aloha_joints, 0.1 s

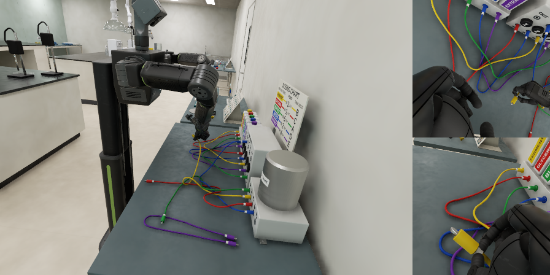R joints 97 21 -139 116 28 -10 91, 337 18 120, -37 15 -92, 52 85 -7, 0, tips 15 31 91, 16 44 92, 6 38 52, -9 36 47, -18 35 43. L joints 82 98 -78 129 126 -71 87, 327 246 366, -26 -91 -32, -43 -18 88, 11, tips 14 -23 91, 14 -56 92, 6 -37 62, -9 -33 55, -18 -33 50. Torso joints 872. Base. Camera 407 -1061 628, -2 91 -41, 99 6 9
[1.437, 1.718, -1.367, 2.259, 2.193, -1.234, 1.517, 0.14, 0.014, -0.023, 0.091, 0.014, -0.056, 0.092, 0.006, -0.037, 0.062, -0.009, -0.033, 0.055, -0.018, -0.033, 0.050, 1.686, 0.367, -2.426, 2.019, 0.485, -0.168, 1.586, 0.00, 0.015, 0.031, 0.091, 0.016, 0.044, 0.092, 0.006, 0.038, 0.052, -0.009, 0.036, 0.047, -0.018, 0.035, 0.043, 0.872, 0.000, 0.000, 0.000]

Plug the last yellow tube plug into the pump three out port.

[1.437, 1.718, -1.367, 2.258, 2.192, -1.234, 1.517, 0.15, 0.014, -0.023, 0.091, 0.014, -0.057, 0.092, 0.006, -0.036, 0.062, -0.009, -0.034, 0.055, -0.018, -0.033, 0.050, 1.740, 0.398, -2.400, 2.096, 0.589, -0.314, 1.682, 0.00, 0.016, 0.045, 0.083, 0.018, 0.032, 0.084, 0.006, 0.037, 0.052, -0.009, 0.036, 0.046, -0.018, 0.035, 0.043, 0.872, 0.000, 0.000, 0.000]
